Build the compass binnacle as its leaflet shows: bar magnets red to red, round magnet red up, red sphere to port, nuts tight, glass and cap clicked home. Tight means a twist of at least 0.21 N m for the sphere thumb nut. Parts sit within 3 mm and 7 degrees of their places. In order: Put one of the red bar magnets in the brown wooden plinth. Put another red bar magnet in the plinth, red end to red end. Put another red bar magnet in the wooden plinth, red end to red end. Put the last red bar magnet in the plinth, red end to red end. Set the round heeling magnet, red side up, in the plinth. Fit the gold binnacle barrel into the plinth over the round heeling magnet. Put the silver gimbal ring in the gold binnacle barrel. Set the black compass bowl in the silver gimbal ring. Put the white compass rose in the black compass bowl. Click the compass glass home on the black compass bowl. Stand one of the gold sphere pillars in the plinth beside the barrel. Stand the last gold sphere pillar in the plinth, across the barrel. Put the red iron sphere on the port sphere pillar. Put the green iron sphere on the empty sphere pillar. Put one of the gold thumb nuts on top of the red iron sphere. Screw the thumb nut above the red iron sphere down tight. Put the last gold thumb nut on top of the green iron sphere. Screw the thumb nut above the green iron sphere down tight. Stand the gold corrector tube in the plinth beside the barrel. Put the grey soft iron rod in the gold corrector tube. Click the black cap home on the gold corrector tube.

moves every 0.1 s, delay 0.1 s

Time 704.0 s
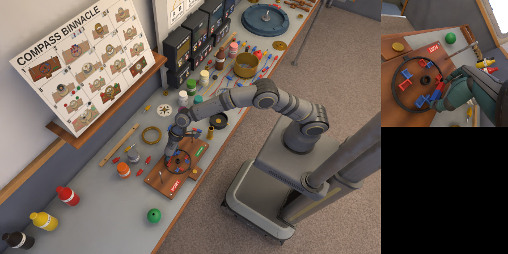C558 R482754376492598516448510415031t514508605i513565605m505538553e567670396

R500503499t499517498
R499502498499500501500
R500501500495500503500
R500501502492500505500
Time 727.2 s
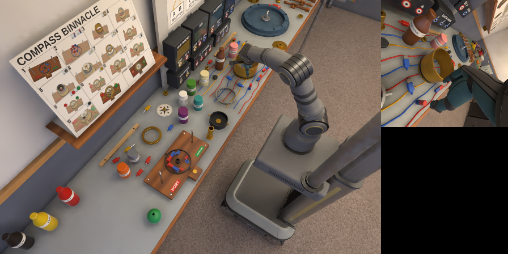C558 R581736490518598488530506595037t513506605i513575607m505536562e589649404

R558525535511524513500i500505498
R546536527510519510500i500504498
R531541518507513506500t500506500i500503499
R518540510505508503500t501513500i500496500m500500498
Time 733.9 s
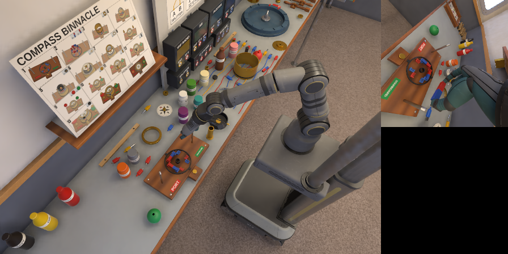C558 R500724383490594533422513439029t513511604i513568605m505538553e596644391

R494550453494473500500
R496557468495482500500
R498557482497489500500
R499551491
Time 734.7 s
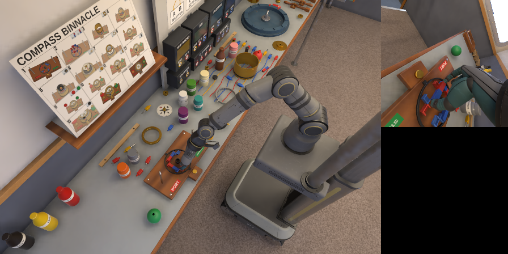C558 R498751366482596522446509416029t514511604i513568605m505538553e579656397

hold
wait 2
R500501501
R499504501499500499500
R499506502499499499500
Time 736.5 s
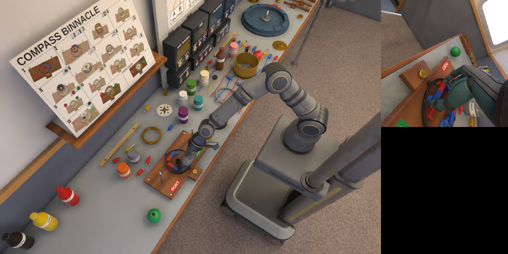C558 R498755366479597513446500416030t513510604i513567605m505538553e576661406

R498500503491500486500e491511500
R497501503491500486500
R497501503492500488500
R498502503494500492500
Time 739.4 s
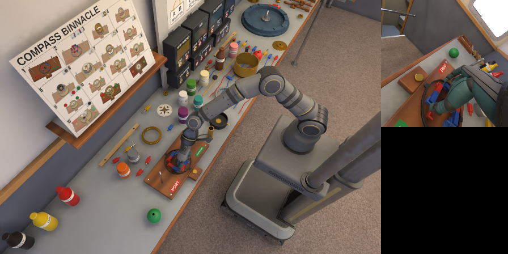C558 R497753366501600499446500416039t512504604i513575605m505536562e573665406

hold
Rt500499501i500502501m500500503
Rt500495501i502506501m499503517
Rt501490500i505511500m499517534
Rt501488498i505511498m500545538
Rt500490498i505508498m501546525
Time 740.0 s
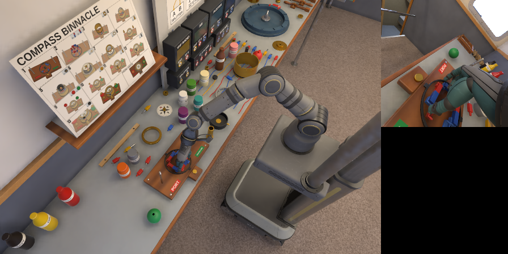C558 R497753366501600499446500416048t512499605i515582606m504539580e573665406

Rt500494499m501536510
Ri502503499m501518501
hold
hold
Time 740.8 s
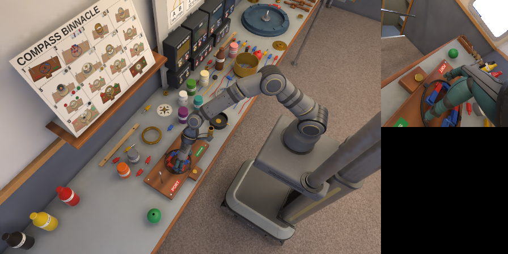C558 R498751367501600499446500416081t513491604i520584606m505586605e574664407

R536474541497506494500i500490500m500487501
R543476549496506493500t500506499i500488500m500487500
R548479555495507492500t500504498i500490500m500488500
R551481558495508492500t500507499i500489500m500488500
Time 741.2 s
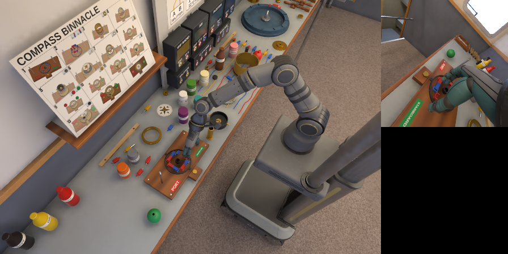C558 R508743379506600496441500419054t513504605i520570606m505570606e584655411

R552483560495509492500t500511500i500495500m500495500
R552485561495510493500t500512500i500494500m500495500
R552488562496512494500t500511500m500497500
R552490563496515496500t500502499i500495499m500496499
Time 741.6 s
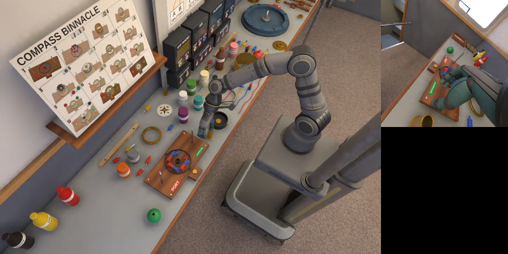C558 R524737397514599489434501425034t513514605i520561606m505561605e597648414

R552493563498517497500t500501500i500498500m500498500
R551495564499520499500i500499500
R550498565500522500500t500507499i500497499m500497499
R550500565501524501500t500502500i500501500m500501500
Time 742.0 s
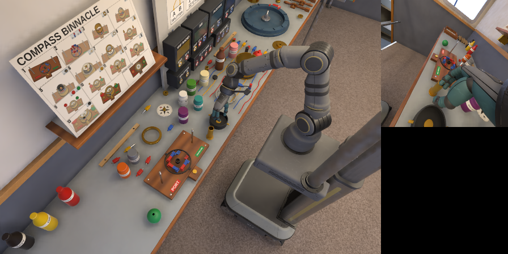C558 R540734418514598484421501438027t513518604i520557605m505557605e608644412

R549502565503525501500t500503500i500499500m500499500
R549502565504526501500t500500501i500502501m500502501
R549503565504526501500i500501500
R549503565504526501500m500501500
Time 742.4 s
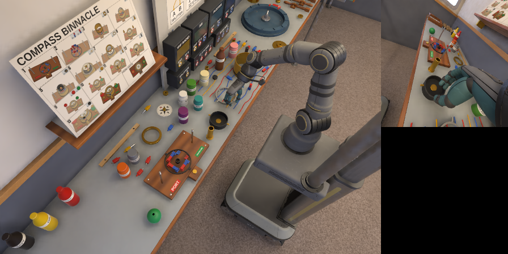C558 R556734439508598483407501462023t513521604i520556605m505557605e615642411

R549503565504526501500
R548503565504526501500
R548502565504526500500
R548500565504527499500
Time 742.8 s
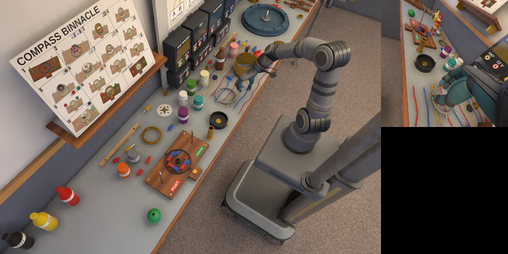C558 R571735460501599485400500491024t513521605i520557605m505558605e619642414

R547498565504527498500
R547496565504528497500
R546494565504528495500
R545491565504529494500
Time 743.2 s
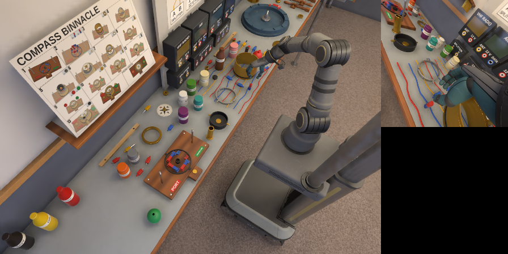C558 R586735481499599489402501521024t513521605i520557605m505558605e622645420

R544490565503529493500
R543492565502529493500
R541504563502528492500
R537520559501526493500
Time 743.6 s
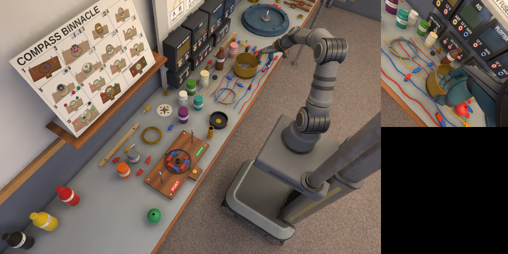C558 R601732502502600492414506551024t513521605i520557605m505558605e623648426

R529536546501520494500
R520547532501514496500
R511548518501509497500
R505543509
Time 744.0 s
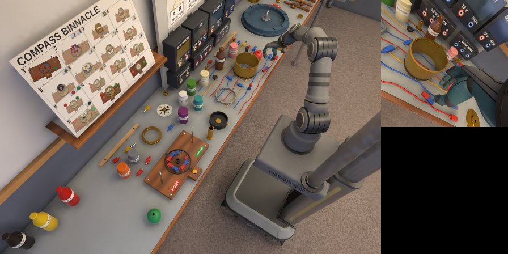C558 R612741519507599491430511570024t513521605i520557605m505558605e623657437

R501530504
hold
hold
hold
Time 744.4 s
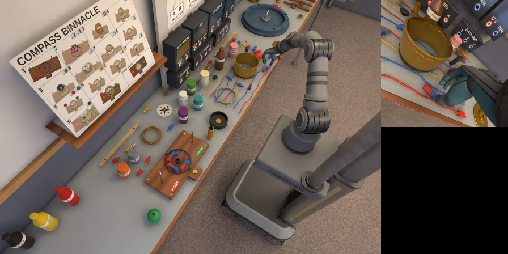C558 R613753521508599491433512573024t513521605i520557605m505558605e624662442

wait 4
R499500500
hold
hold
R499505499
R498512498499500500500
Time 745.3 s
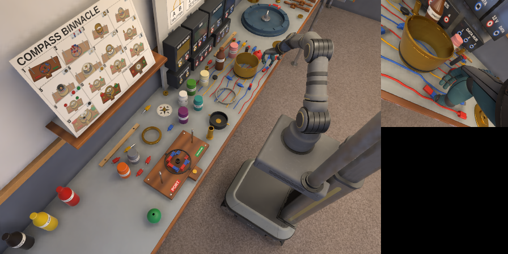C558 R613753521508599491433512573024t513521605i520557605m505558605e624662442

R498518498
R499521499
R499521499
R500517500
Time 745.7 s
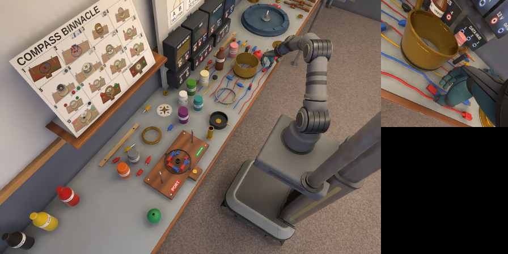C558 R613758520508599490433513573024t513521605i520557605m505558605e624664443

R499511500
R500505500
hold
hold
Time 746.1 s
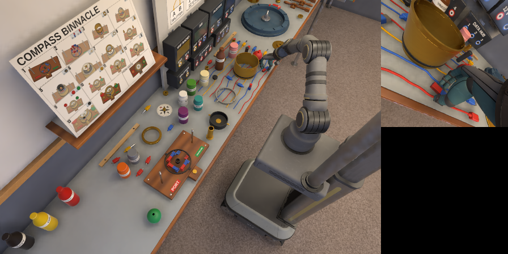C558 R613762520508599490433513573024t513521605i520557605m505558605e625666445

hold
Rt500504500i500498500m500497500
Rt500506500i500496500m500495500
Rt500506500i500496500m500495500
Rt500506500i500495500m500495500
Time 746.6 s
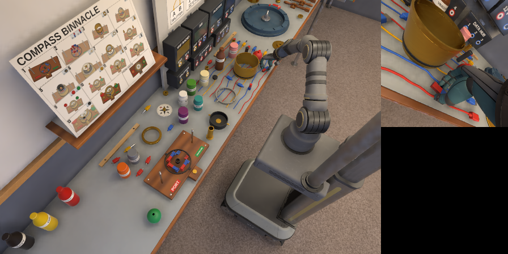C558 R613762520508599491433513573017t513525605i520555605m505555605e625666445

Rt500506500i500495500m500495500
Rt500506500i500495500m500495500
Rt500501499i500495500m500499500
Rt500506498i500498499m500498499
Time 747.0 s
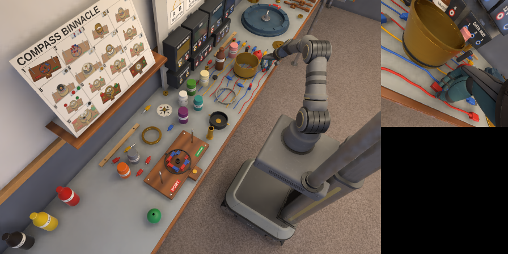C558 R613762520508599491433512573009t513529606i520551606m506551606e625666445

Rt501513495i499496498m500495497
Rt502519493i499494497m499492496
R499498500
R499488500i499493498
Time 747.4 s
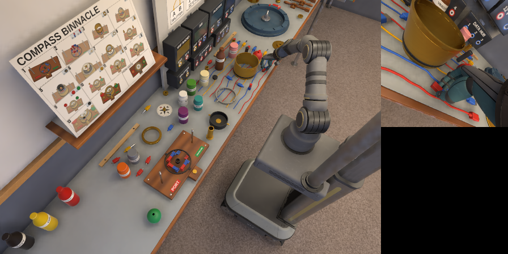C558 R613762520508599491433513573007t513531604i520550605m505550605e625666445

R498475499i498492497
R496460496500498500500
R492450490499496500500t501516494
R484446480498491500500e488471473
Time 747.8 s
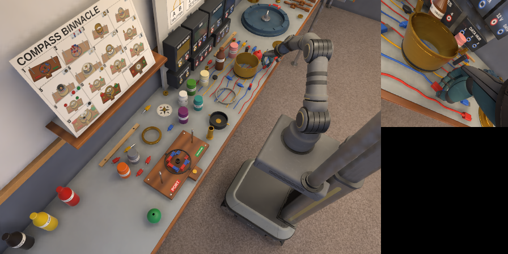C558 R612754520508599491432512572007t513531604i520551605m505550605e624663443

R474448469497487499500e487469469
R465459458496482499500
R458471449496479499500
R453483443495476499500
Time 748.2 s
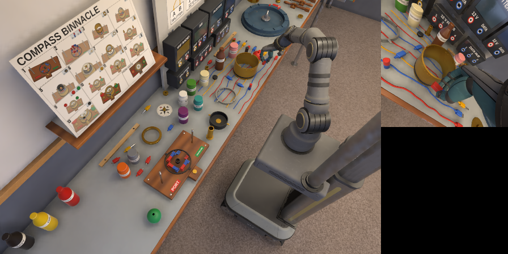C558 R604739510511599490422515561007t513531604i519550605m505550605e621653433

R449489440495475498500
R448493438495474498500
R448494438495474497500
R448494438495474497500
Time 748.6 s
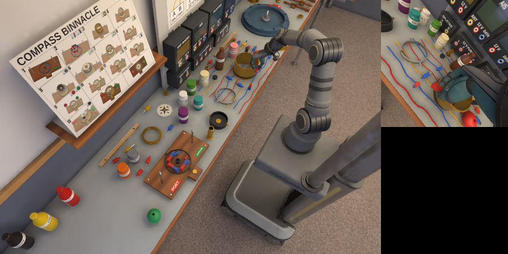C558 R588735491515598489409519537007t513531604i519550605m505550605e618646423

R448493438496474496500
R448492439497474496500
R447491439497475496500
R447490439497475495500
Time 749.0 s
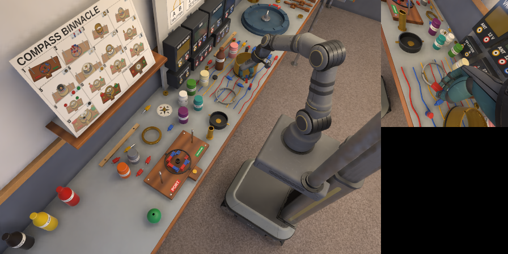C558 R572733470523597491403524509007t513531604i519550605m505550605e615643415

R447489439498475495500
R448489439499475495500
R448488440499476495500
R448488440499476495500
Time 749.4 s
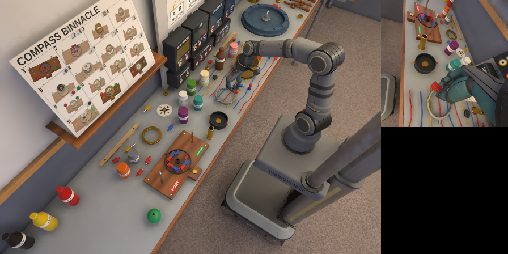C558 R555729451530595497406529482007t513531604i519550605m505550605e612641409

R448488440500476495500
R448489439500476495500
R448489439501476495500
R448490439502477496500
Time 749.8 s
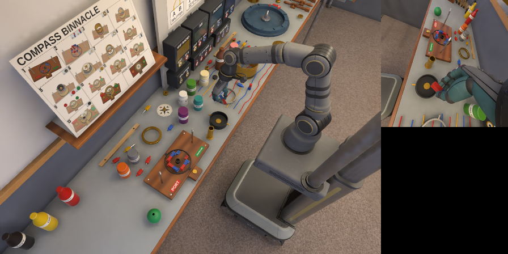C558 R538725431536593506416535458007t513531604i519550605m505550605e606642408

R449491439503478498500
R449493438504479500500
R450495438504480502500
R450497438505481504500
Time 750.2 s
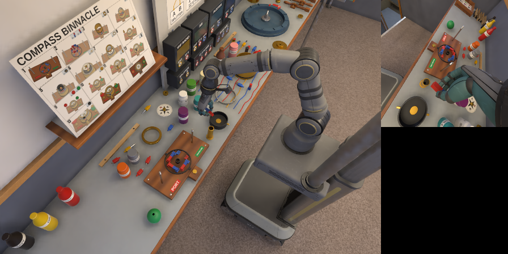C558 R522723412536592518431539440007t513531604i519550605m505550605e596646407

R451499439505483505500
R452507440506484507500
R455517442506485508500
R461533450505487508500
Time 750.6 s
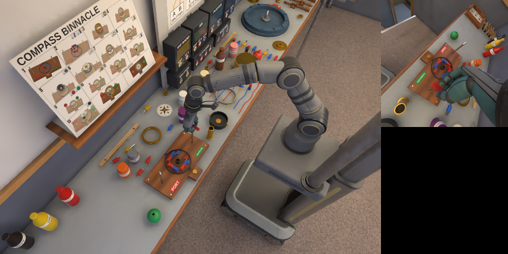C558 R506723392526592530441540430007t513531604i519550605m505550605e584652404

R468547459504490507500
R478557473502493506500
R487559484
R494554493
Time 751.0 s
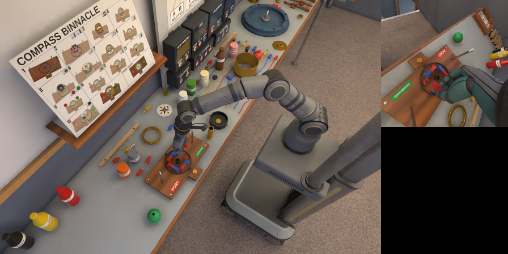C558 R495738379517592537447540425007t513531604i519550605m505550605e574662398

R498545499500499502500
R500529501
R501515501
hold
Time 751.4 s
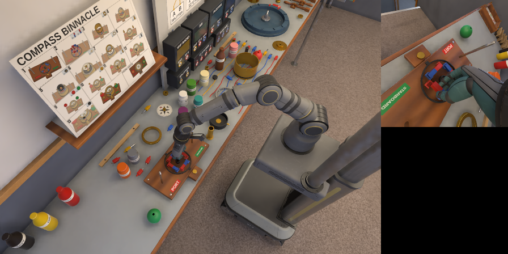C558 R494752378515592537447539424007t513531604i519550605m505550605e569667398

hold
R500500501500500500500
hold
hold
hold
